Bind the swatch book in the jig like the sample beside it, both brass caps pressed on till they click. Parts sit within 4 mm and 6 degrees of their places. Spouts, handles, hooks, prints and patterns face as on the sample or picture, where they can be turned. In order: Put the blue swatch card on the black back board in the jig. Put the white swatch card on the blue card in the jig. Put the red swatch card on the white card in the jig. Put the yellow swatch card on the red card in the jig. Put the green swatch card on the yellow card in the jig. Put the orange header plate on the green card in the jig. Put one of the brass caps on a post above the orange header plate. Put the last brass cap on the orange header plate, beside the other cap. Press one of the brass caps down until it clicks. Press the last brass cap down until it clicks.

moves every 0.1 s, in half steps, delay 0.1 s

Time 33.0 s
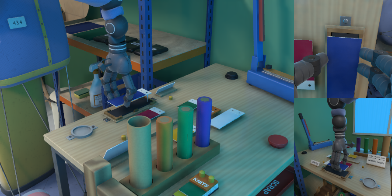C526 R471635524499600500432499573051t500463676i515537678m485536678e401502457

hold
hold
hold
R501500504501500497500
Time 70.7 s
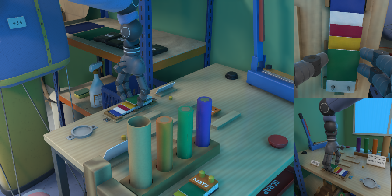C526 R482641535499600501430498571051t500463676i515537678m485537678e413513462

R499506503
hold
hold
hold
Rt500505499i500495499m500495499
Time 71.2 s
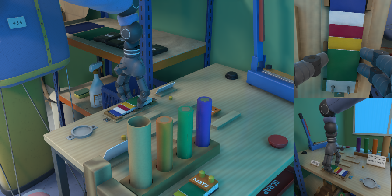C526 R482643535499600501430498572052t500463676i515537678m485537678e414514462

Rt500500499i500499500m500499500
Rt500499500i500502500m500502500
Rt500498500i500503500m500503500
Rt500497500i500504500m500504500
Rt500497500i500504500m500504500
Rt500497500i500502500m500502500
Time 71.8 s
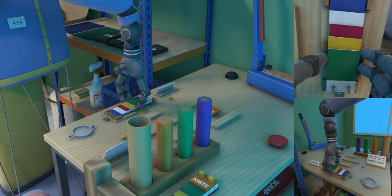C526 R482643535499600501430498571058t500460676i515540678m485540678e414514462

Rt500498500
R501488502
R507470502t500499500
R523458498m500501500
